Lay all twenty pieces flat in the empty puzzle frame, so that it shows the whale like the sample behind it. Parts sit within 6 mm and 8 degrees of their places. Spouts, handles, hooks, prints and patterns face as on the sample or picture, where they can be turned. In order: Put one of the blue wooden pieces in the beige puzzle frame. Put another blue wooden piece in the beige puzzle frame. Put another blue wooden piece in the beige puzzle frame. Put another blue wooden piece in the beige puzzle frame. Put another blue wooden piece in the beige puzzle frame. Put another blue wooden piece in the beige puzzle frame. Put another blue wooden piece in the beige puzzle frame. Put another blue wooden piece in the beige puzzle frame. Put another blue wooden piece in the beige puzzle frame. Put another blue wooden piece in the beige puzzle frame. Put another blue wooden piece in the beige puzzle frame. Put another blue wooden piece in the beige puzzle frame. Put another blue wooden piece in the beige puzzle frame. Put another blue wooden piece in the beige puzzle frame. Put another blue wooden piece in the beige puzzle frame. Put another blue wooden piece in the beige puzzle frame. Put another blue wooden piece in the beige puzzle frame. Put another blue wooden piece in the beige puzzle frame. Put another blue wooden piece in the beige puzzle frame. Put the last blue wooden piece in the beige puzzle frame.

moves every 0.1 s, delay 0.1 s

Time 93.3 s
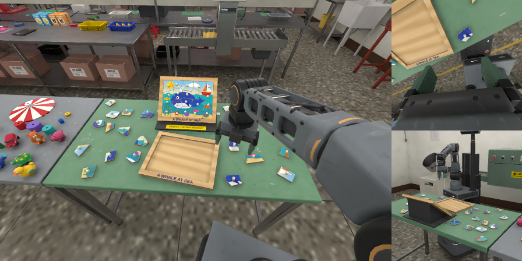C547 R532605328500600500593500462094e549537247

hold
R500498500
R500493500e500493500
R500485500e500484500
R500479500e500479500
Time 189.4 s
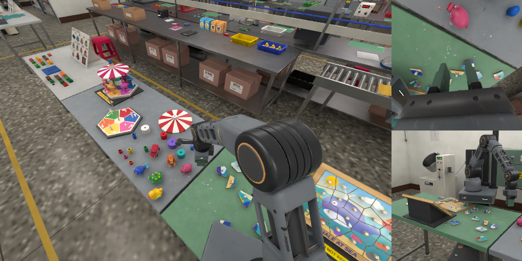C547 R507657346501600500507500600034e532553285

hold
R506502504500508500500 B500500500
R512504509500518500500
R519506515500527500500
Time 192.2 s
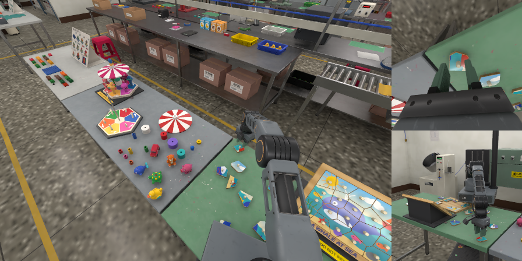C547 R568685391500600500556500417034e559597316

R499515498
R500513499500500500486
R500509500
R500504500
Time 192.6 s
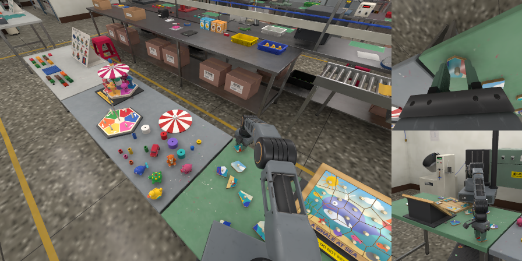C547 R567690391500600500556500417033e559600316

R500502500
hold
hold
R500499500500500500480
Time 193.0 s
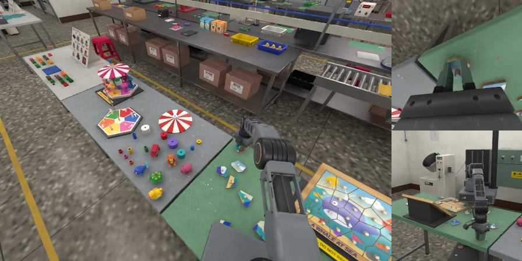C547 R567691391500600500556500417020e559601317

hold
R500500500
hold
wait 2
R500494500
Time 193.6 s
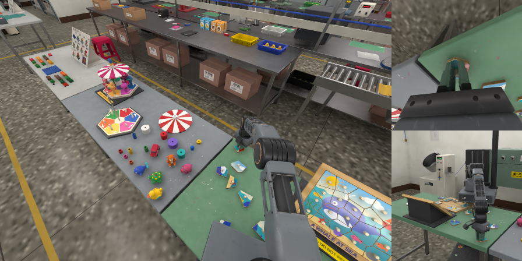C547 R567691391500600500556500417011e559601317

R500486500
R501477498500497500500
R503471496500494500500
R507463490500490500500
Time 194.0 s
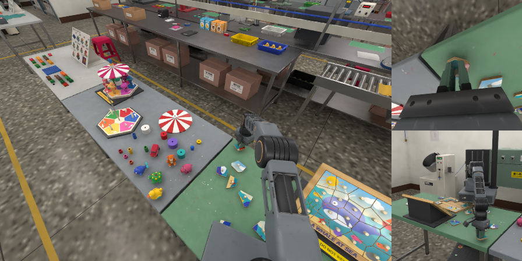C547 R567686390500600500558500418011e559596316

R510457484500488500500
R515456476500487500500
R519459470499487500500
R522464465499487500500
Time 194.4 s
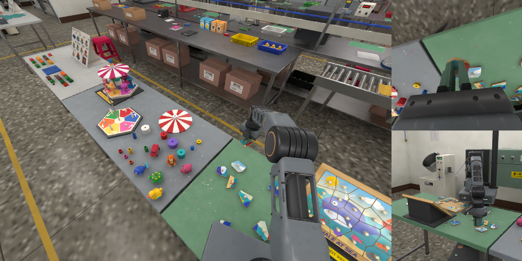C547 R572668384500600501571500429011e561579309

R524470461499487500500
R525475457499487500500
R525479455499487500500
R525484453500487500500
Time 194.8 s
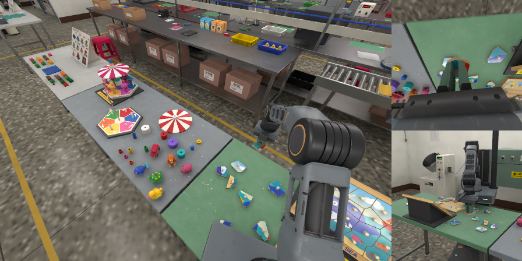C547 R582654367500600500583500445011e564561296

R524488451500487500500
R524492450499487500500
R523496450499487500500
R522499449499487500500
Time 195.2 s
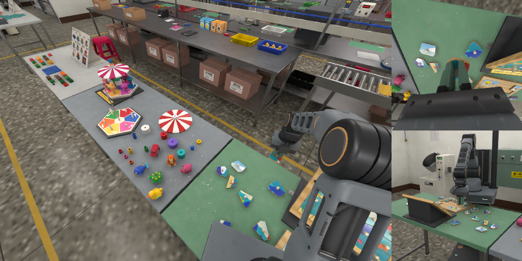C547 R592649346500600501592500462011e567550281

R521500448499486500500
R520500448500486500500
R519500448500487500500
R518501447499487499500
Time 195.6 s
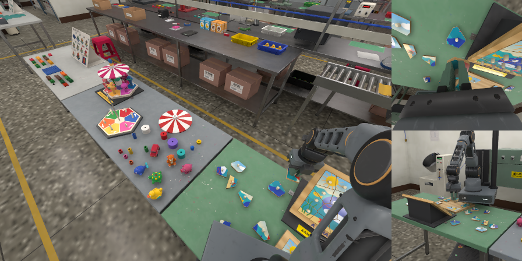C547 R601648324499600501598501482011e568543268

R516501447499487499500
R515500446499487500500
R514500445499487500500
R513500446500487500500
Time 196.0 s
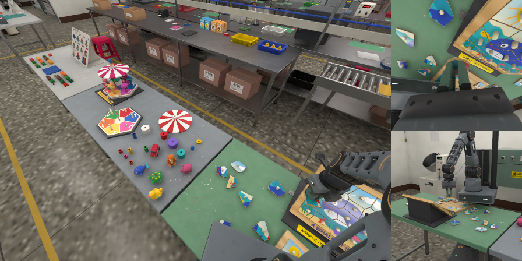C547 R608648301500600500600500501011e566539256

R512500446500487500500
R511500445499487500500
R510501445499487499500
R508501445499487499500
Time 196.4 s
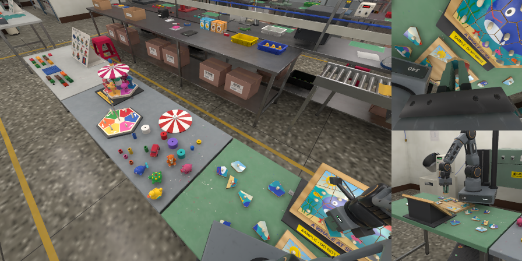C547 R613648277499600501598501521011e562537247

R507502445499486500500
R506505445499486500500
R505510445499487500500
R504515446499487500500
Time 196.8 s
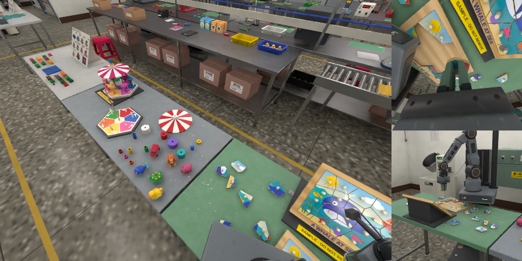C547 R616649254500600501592500540011e560537242

R503520448499487500500
R502526451499487499500
R501532454499487499500
R500539460499487500500
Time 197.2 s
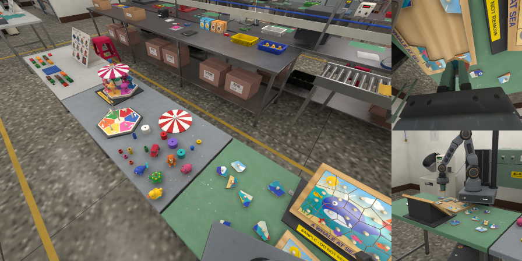C547 R617658232500600501582500557011e568538238

R500543467499486500500
R500540477499486500500
R500533487499487500500
R501522494500490500500
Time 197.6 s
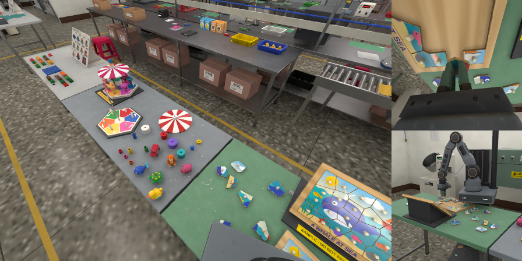C547 R616675218500600500569500572011e586546228

R501513498500493500500
hold
hold
R500500500
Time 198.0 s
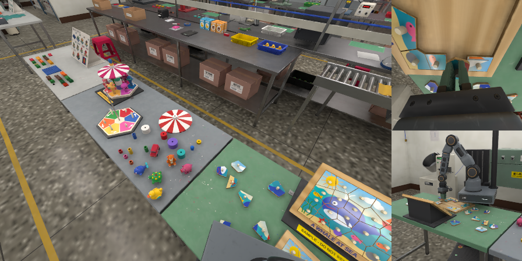C547 R617681216500600500560500580011e593550225

hold
R499501500
R498506500500500499500
R496511500500499499500
R497510500
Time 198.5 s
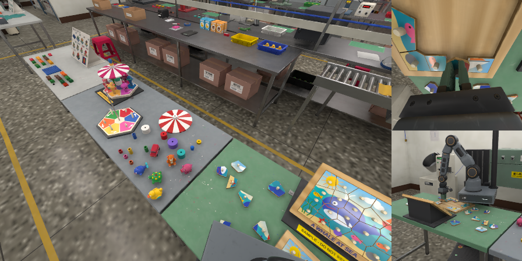C547 R616683216500600500560500580011e594551224

R499508500
R500506500
R500506500
R500505499
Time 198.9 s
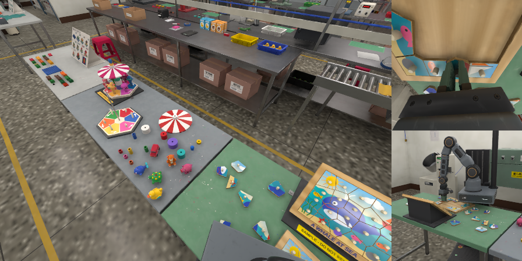C547 R615687216500600500560500580011e597554223

R500505498
R501504499
R501503499
R500502500
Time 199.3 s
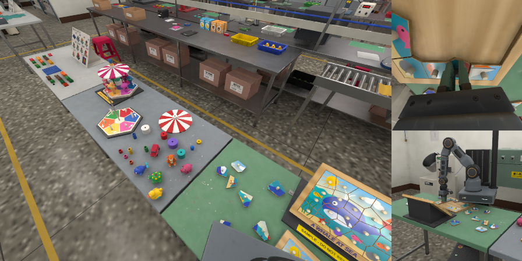C547 R616689216500600500560500580011e599555222

hold
hold
R500502500500500500511
hold
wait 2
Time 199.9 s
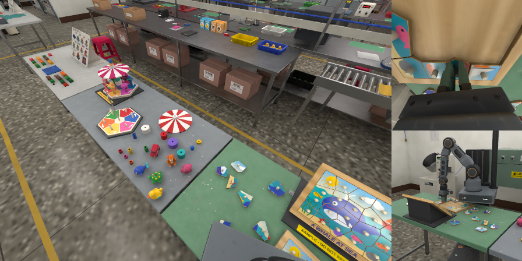C547 R616689216501600500560500580012e599555222

hold
hold
hold
hold
R500492500
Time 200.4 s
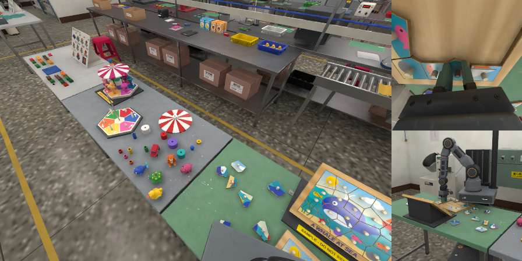C547 R616689216501600500560500580022e599556222

R500485500500500500512
R500479500
R500478500
R500483500
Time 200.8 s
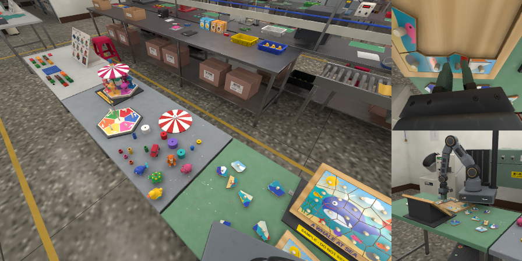C547 R616682216501600500560500580022e594551224

R500490500
R500496500
hold
R500500500
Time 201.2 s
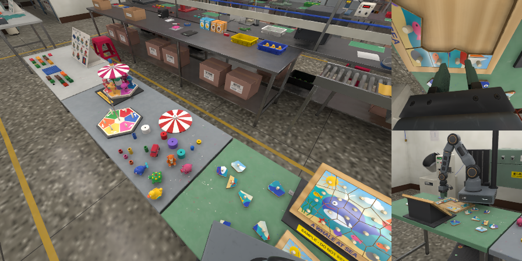C547 R616678216500600500560500580034e589548225

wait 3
B499500497
B498500487
B496500472
B494500456
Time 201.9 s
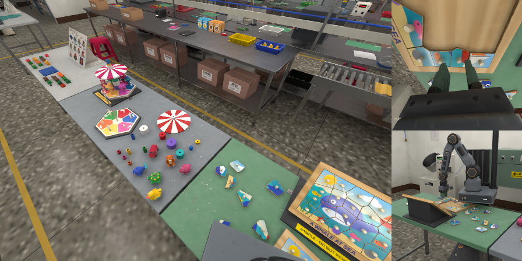C547 R616678216501600500560500580034e590548226

R500500499 B492500445
B490501436
B489501430
B489501427
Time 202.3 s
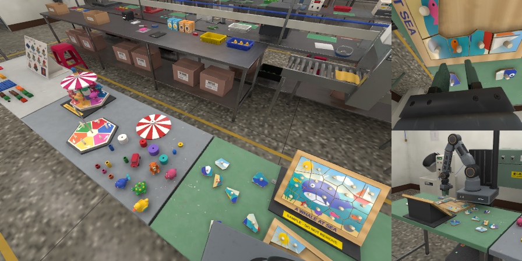C547 R616678215500600500560500580034e590548227

B489501427
B489501429
B490501435
B491501444
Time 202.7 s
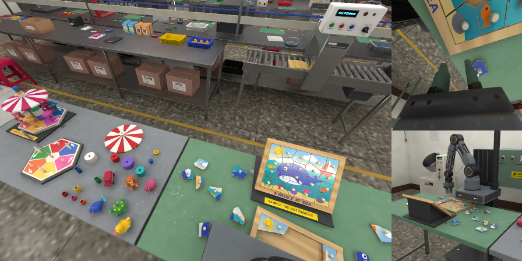C547 R616678215500600500560500580034e590548227

B493500455
B495500469
B497500483
R500500501
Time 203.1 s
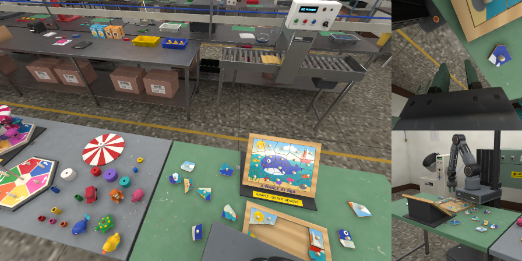C547 R616678215501600500560500580034e590548226

hold
hold
hold
hold
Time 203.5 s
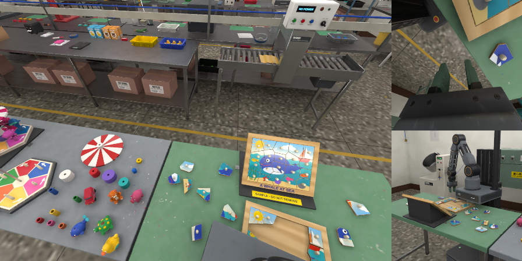C547 R616678216501600500560500580034e590548225

R504497506500498500500
R509493513500497500500
R516493522500495500500
R522496530500494500500
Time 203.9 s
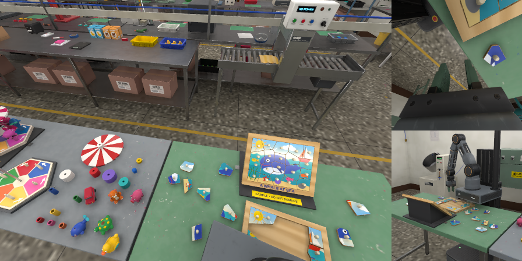C547 R618676219501600500557500582034e589547228

R527498537500494500500
R530499542500494500500
R531500544501493500500
R532500544501493500500
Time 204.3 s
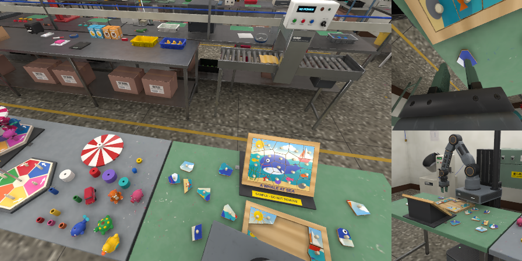C547 R630676236500600499549500587034e593548237

R532500544500494500500
R532500544500494500500
R532500544501493500500
R532500544501493500500
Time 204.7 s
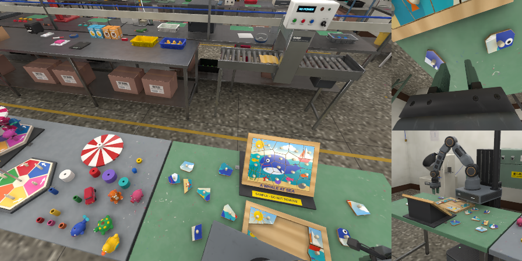C547 R644676255500600499540501592034e599553247

R531500544501494500500
R531500544500494500500
R532500544500493500500
R532500544501493500500
